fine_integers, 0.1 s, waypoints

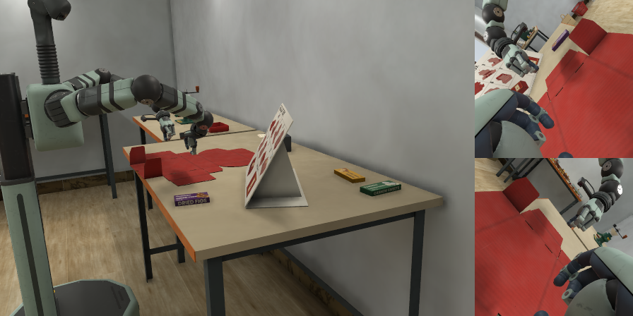R 517 -133 84, -1 26 -97, -1 97 26, 20, tips 14 17 90, 14 61 91, 5 37 63, -9 34 56. L 508 128 86, 1 -25 -97, -1 97 -25, 19, tips 14 -17 90, 14 -61 91, 5 -36 63, -8 -34 56. Base. Camera -33 -1718 470, 42 87 -25, 90 -44 -5
51734,-13292,8366,192,-31081,-4071,1963,1385,1674,9047,1391,6140,9126,503,3654,6257,-852,3362,5576,50849,12829,8591,-225,31070,-3871,1892,1361,-1735,9021,1383,-6134,9122,519,-3641,6252,-847,-3377,5561,0,0,0

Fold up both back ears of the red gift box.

57120,-17166,5769,181,-30993,-4519,2026,1458,1660,9134,1372,6220,9145,450,3659,6230,-904,3358,5537,55999,16855,5893,-233,31042,-3931,1830,1352,-1716,9019,1384,-6146,9127,517,-3641,6261,-847,-3406,5469,-31,-28,-1
